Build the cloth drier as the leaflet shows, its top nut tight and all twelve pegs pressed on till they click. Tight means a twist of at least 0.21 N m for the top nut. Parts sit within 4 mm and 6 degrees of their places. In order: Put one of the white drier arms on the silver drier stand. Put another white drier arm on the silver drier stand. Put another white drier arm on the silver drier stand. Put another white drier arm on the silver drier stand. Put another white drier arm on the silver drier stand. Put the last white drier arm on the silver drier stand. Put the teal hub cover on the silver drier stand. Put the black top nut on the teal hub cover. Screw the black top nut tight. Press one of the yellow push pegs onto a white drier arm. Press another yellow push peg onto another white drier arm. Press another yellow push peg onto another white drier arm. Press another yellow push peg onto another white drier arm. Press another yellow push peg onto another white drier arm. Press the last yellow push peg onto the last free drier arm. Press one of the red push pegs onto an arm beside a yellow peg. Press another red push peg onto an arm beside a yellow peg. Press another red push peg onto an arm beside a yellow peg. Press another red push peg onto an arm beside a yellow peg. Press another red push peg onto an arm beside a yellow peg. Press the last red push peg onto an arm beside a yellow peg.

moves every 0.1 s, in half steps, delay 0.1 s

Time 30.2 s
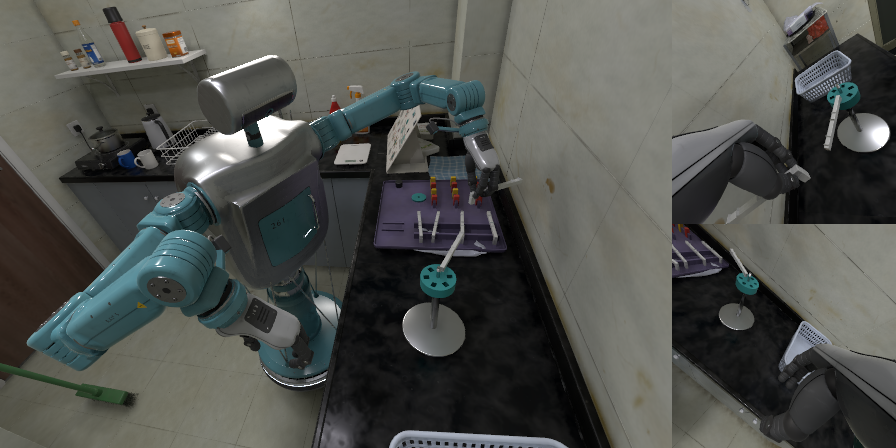C539 R457615312476597510594526479052t515514624i521580625m504580625e383596317 L570618408499600500469500595005t515463625i524444626m506442625e546582500

L500500500 B500500473
B500500456
B500500445
B500500442
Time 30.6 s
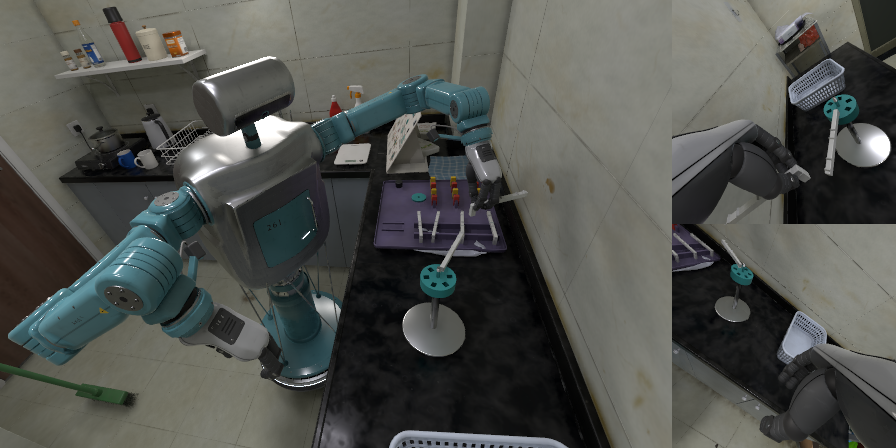C539 R443615309477597512592526469052t515514624i521580625m504580625e373596320 L565618393499600500478500598005t515463625i524444626m506442625e549582490

B500500446
B500500456
B500500472
hold
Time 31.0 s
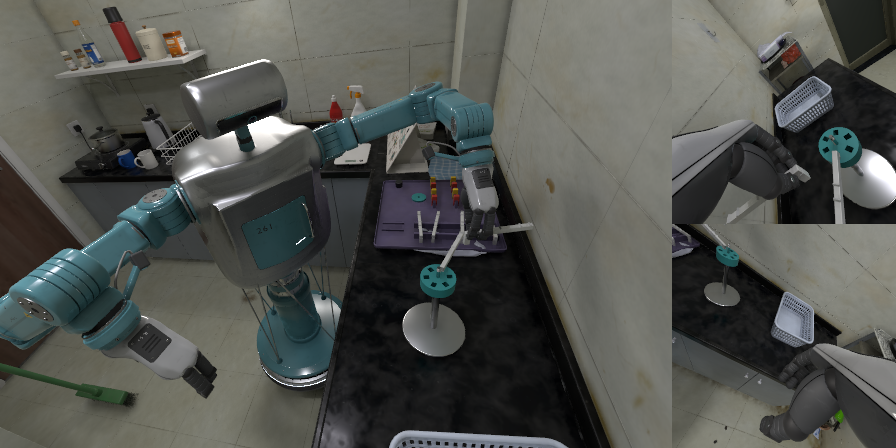C539 R421615307479597515586526456052t515514624i521580625m504580625e351596329 L554618371499600500493500600005t515463625i524444626m506442625e554582468

hold
L485500486500504500500 B500500500
L468502470500508500500
L461514462500514500500
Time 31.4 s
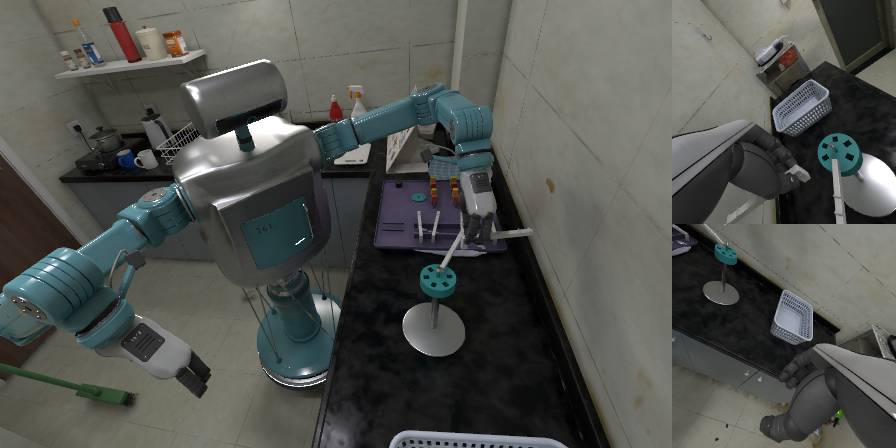C539 R419615307479597515586526455052t515514624i521580625m504580625e349596331 L551619367499600500497500600005t515463625i524444626m506442625e554581462

L466528466498518499500
L477536477498518499500
L485538486500514500500
L493532492
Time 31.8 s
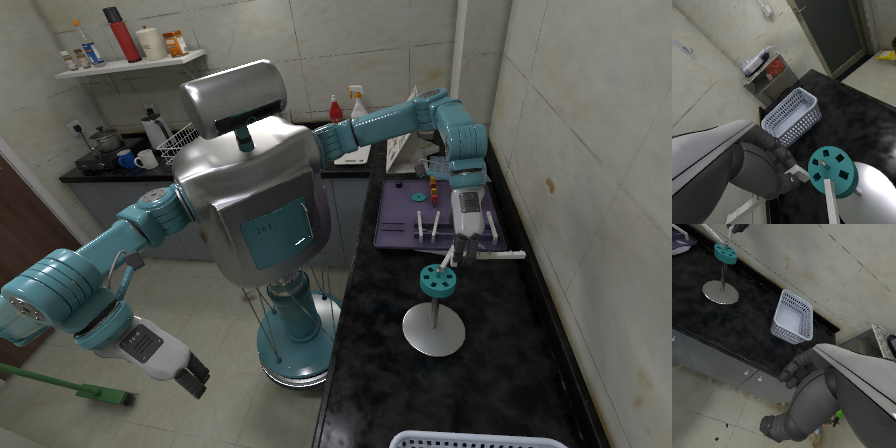C539 R419615307479597516586526455052t515514624i521580625m504580625e349596331 L546624362500600500508500600005t515463625i524444626m506442625e554583457

L497522498
L500512500
hold
L500500500
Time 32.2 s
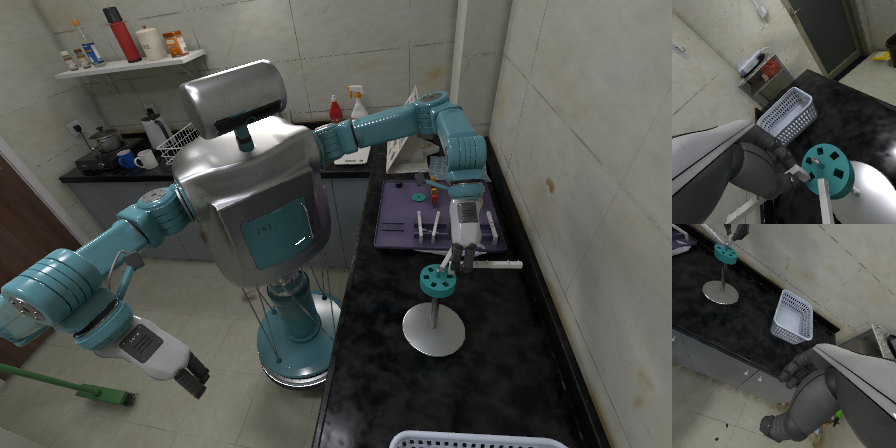C539 R419615307479597515586526455052t515514624i521580625m504580625e349596331 L545629361500600500510500600005t515463625i524444626m506442625e554585456

Lt503488496m500505498
hold
L497500500496492499500
L492504501491486498500
L493504502494490498500e500492513
